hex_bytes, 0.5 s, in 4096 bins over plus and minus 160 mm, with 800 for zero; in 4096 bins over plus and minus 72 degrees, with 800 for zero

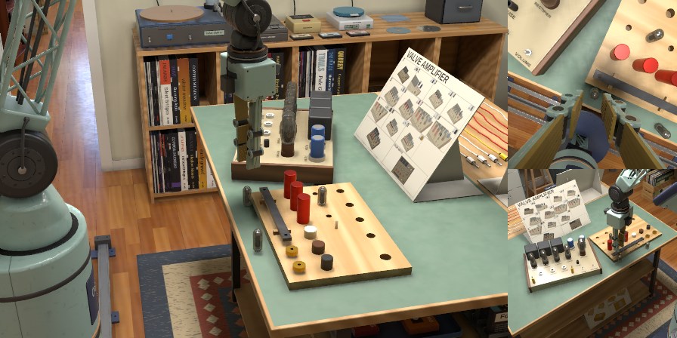R -13 672 1409, 1 100 2, 48 1 -88, 33. Camera 809, 0 45 89, 100 0 0

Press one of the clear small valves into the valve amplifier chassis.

7A383A9657FE7FF826CF4
